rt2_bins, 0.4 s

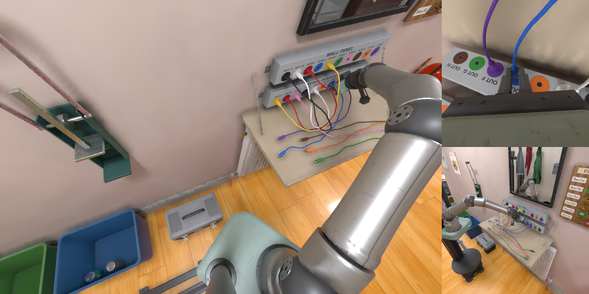R 836 137 956, 60 31 -74, -77 48 -42, 12. Camera -12 190 1476, 42 31 -85, 59 -81 0

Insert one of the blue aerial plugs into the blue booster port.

0 132 136 128 128 128 128 254
